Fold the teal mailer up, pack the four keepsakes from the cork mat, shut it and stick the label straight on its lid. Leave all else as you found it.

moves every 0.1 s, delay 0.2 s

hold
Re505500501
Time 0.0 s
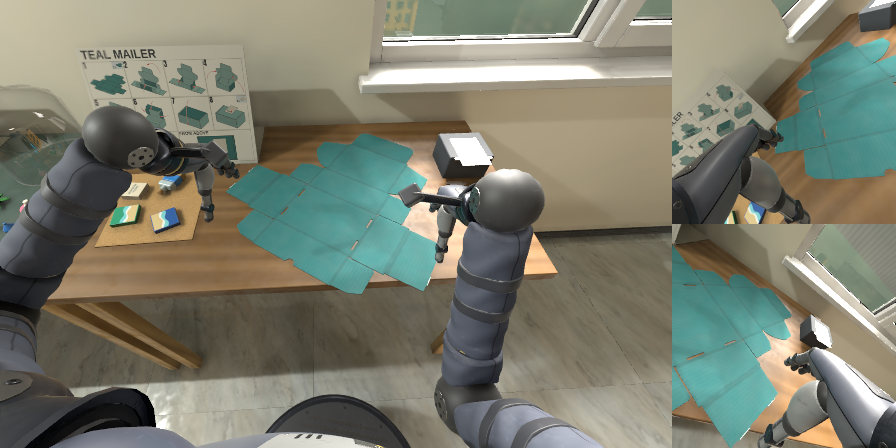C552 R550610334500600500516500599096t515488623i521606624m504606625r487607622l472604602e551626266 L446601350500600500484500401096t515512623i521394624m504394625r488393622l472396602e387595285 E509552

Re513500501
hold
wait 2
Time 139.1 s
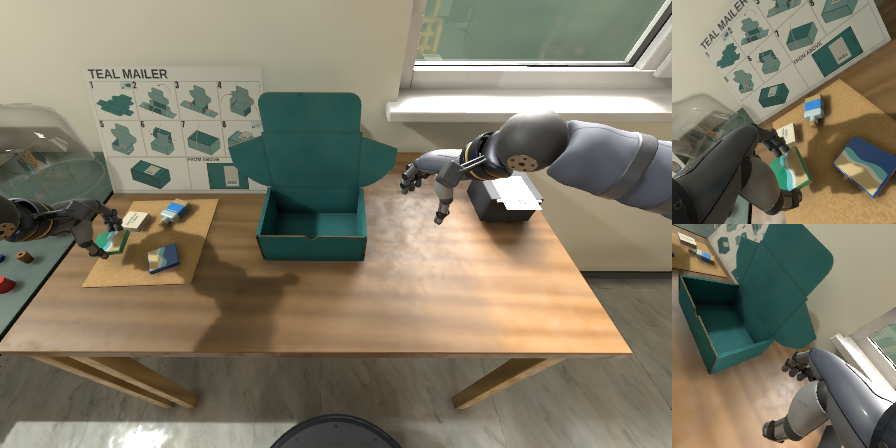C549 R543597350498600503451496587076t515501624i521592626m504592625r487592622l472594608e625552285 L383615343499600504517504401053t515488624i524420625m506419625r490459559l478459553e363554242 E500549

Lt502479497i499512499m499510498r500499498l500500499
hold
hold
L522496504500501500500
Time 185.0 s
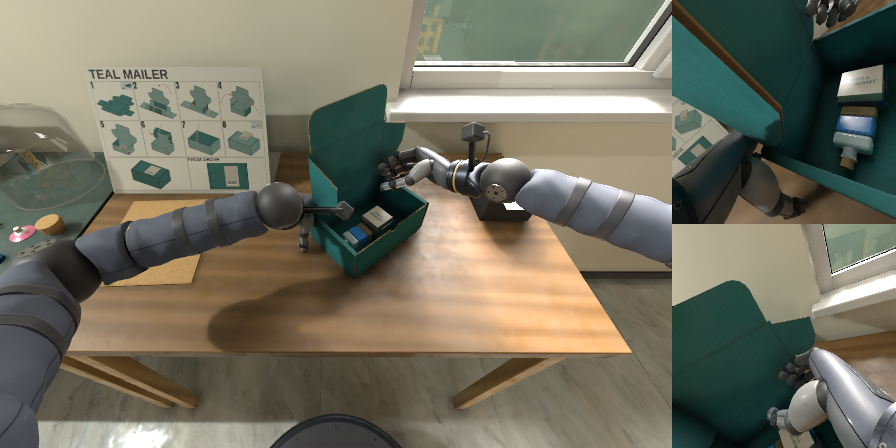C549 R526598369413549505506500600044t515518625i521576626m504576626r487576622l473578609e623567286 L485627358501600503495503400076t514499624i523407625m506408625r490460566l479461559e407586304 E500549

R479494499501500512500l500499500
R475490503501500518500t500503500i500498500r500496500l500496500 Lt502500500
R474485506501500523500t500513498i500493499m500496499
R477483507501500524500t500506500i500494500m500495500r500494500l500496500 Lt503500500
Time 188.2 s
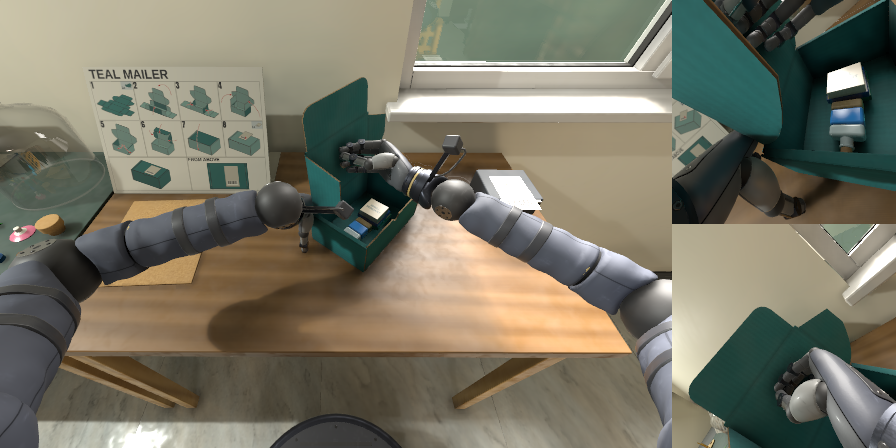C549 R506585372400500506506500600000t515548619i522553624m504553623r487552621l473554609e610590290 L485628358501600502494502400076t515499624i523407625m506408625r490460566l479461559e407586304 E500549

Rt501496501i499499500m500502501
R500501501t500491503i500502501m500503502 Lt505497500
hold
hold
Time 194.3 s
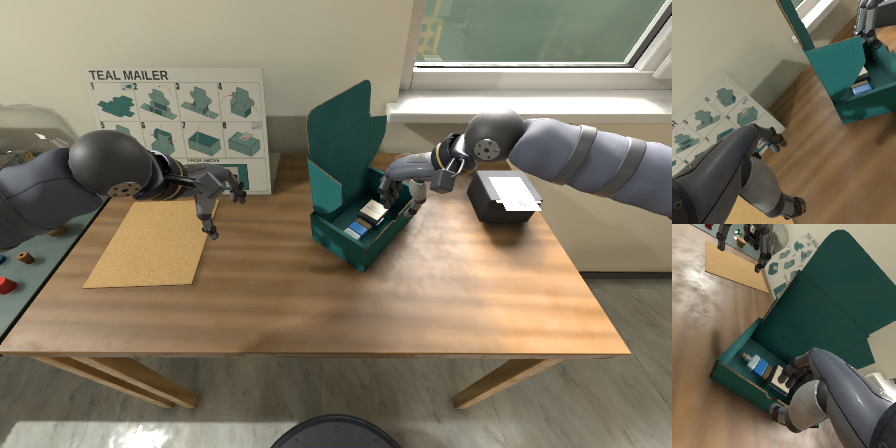C549 R533603353500600500423500564031t515524624i521569625m504570625r487569622l472572610e619553294 L450598343501600503474503404076t515499624i523407625m506408625r490460566l479461559e374565278 E500549

hold
R500499499
R500499498 L501499499
hold
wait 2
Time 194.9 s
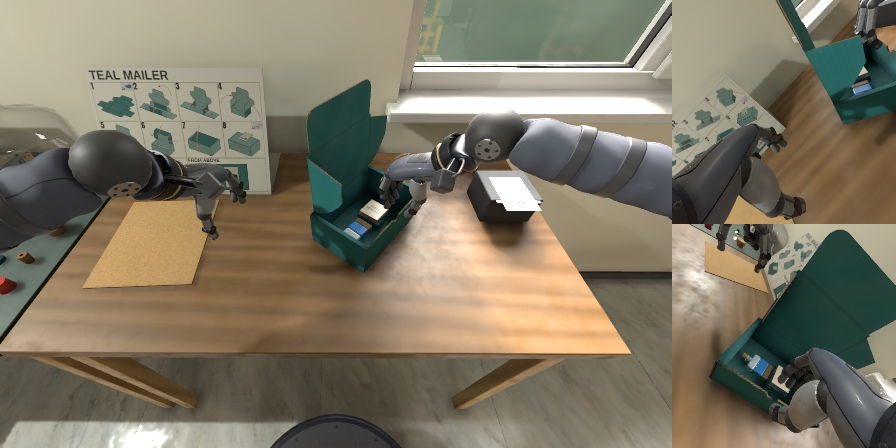C549 R533603353500600500423500564031t515524624i521569625m504570625r487569622l472572610e619553293 L451597342501600503474503404076t515499624i523407625m506408625r490460566l479461559e374565278 E500549

R499509498
R499519496t500505500i500496500m500496500r500495500l500496500
R499523496i500495500m500495500r500494500l500495500
R500522498t500505500i500495500m500495500r500494500l500495500
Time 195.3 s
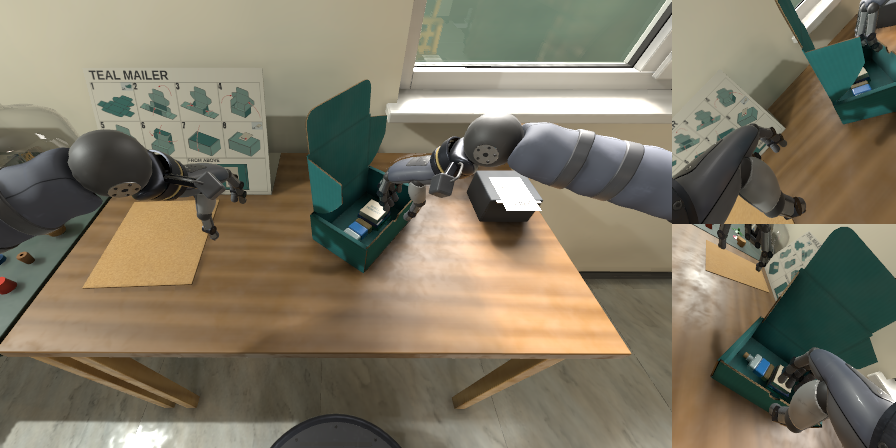C549 R533607352500600500423500564029t515525625i521569625m504569625r487569622l472572610e619555293 L451597342501600503474503404076t515499624i523407625m506408625r490460566l479461559e374565278 E500549

R500519499t500505500i500495500m500495500r500494500l500494500
R500515499t500504500i500495500m500495500r500494500l500494500
R500509500t500505500i500495500m500495500r500494500l500494500
R500505500t500505500i500495500m500495500r500494500l500494500
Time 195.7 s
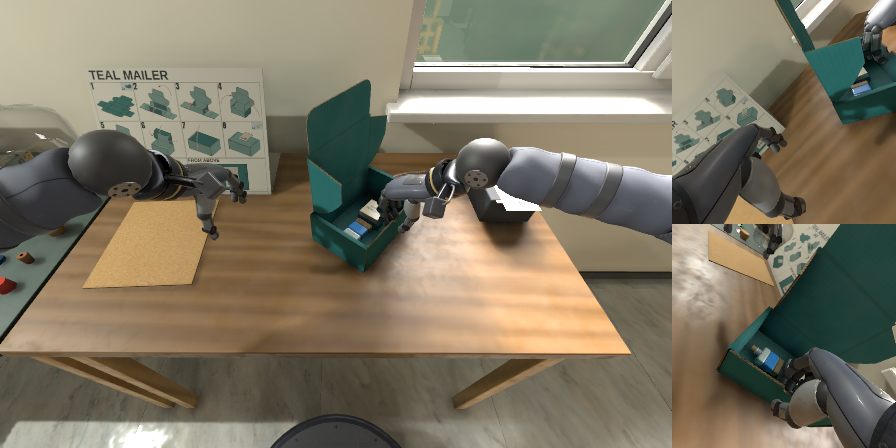C549 R533615351500600500423500564016t515531625i521562625m504562625r487560622l472564610e619559293 L451597342501600503474503404076t515499624i523407625m506408625r490460566l479461559e374565278 E500549

Rt500505500i500495500m500495500r500494500l500494500
Rt500505500i500495500m500495500r500499499l500494500
Rt500505500i500494500m500495500l500495499
Rt500505500i500494500m500495500
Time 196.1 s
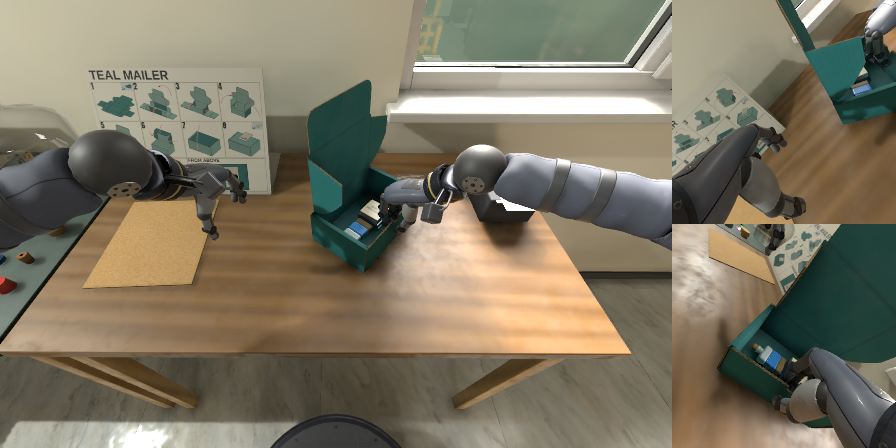C549 R533617351500600500423500564004t515537625i521556626m504556625r487555622l472556610e619559293 L451597342501600503474503404076t515499624i523407625m506408625r490460566l479461559e374565278 E500549

R499500499500501500500t500502499i500498499m500499499r501500500l500496500
R498500498500502500500t501509496i500495497m500498498l501500500
R496500496500504500500t502517493i499492496m500497498r500499500l501499500
R492500495500506500500t503522491i499491495m500496498r500498499l501498499
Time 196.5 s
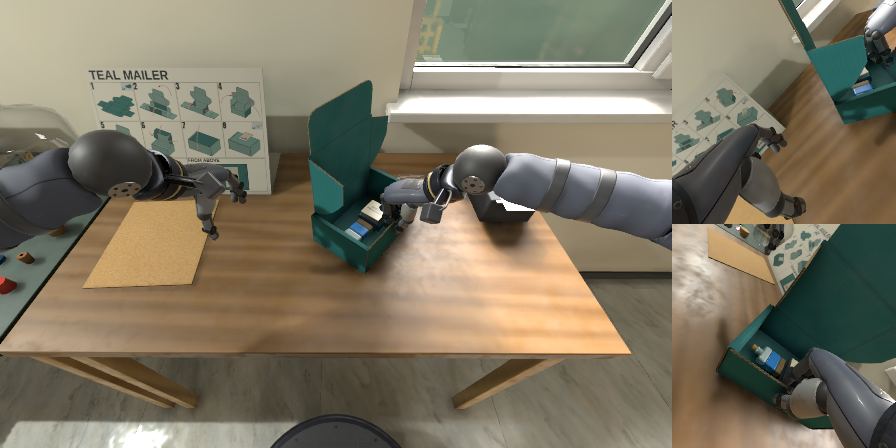C549 R532617351500600500424500565000t515538625i521553626m504554625r488556621l472553610e618559293 L451597342501600503474503404076t515499624i523407625m506408625r490460566l479461559e374565278 E500549

R487500494500510500500t502520492l500499500e494497507
R483499492500513500500i500489496m501495498
R481499490500515500500l500499500
R478499490500517500500
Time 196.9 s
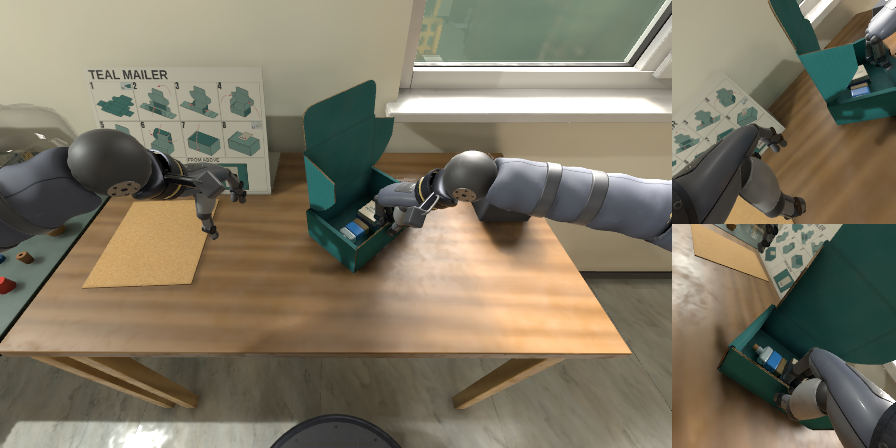C549 R526616348500600500436500577000t515541624i521554626m504554625r488555621l472553610e616558296 L451597342501600503474503404076t515499624i523407625m506408625r490460566l479461559e374564278 E500549

R476499490500519500500i498489495l500498499
R475500490500520500500
R474500491500520500500
R474499492500519500500
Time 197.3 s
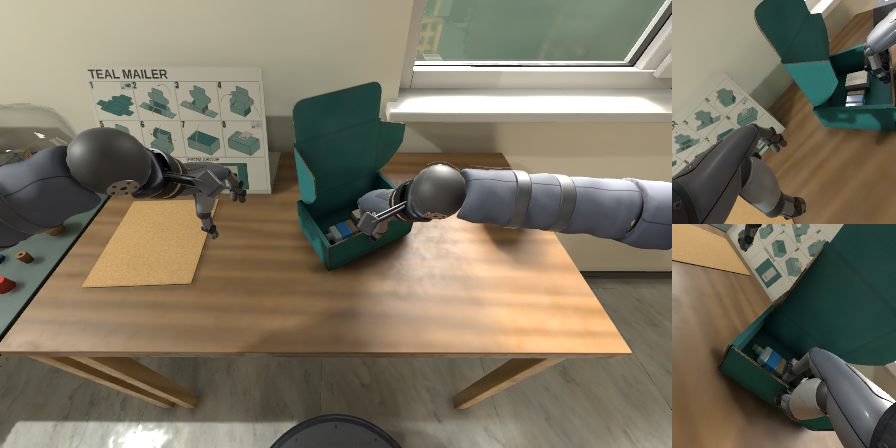C549 R517616344500600500456500590000t515541624i520553626m504554625r488554621l472553609e607561303 L451597342501600503474503404076t515499624i523407625m506408625r490460566l479461559e374564278 E500549

R475499492500518500500e466504520
R477500493500518500500e465503518
R479500495500516500500e467503515
R482499496500513500500e469502512
